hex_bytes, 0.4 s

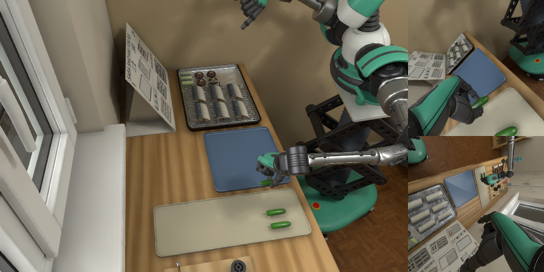R 120 470 1073, -70 68 21, 17 44 -88, 72, tips 15 -12 123, 15 105 124, 6 43 74, -10 40 66, -21 40 59. L 206 810 636, -11 99 -5, 16 -3 -99, 6, tips 15 -32 124, 16 -60 126, 6 -44 68, -10 -40 60, -21 -39 54. Base. Camera 890, 0 70 72, 100 0 0

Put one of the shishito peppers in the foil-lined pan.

8008008008008008004148008008008008008008008008008008008008008008007443677BF800800800FFF8008008008008008008017FE7D68017F57EF7FA7F27E3800800800
